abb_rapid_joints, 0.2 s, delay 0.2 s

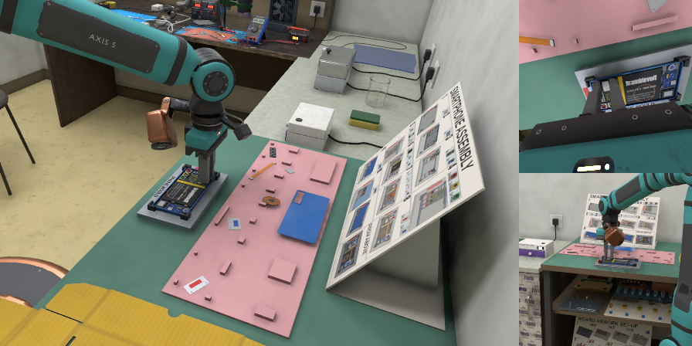R joints -41 -4 117 0 67 -139, 457 345 35, 0 0 -100, 1 -100 0, 16. Camera 749 -311 523, -21 81 -55, 95 31 9
MoveAbsJ [-41.1,-4.1,117.5,-0.3,66.7,-139.4], vmax, fine, tool0;
g_MoveTo 15.6;

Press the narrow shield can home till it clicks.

MoveAbsJ [-41.1,-4.3,117.1,-0.3,67.2,-139.5], vmax, fine, tool0;
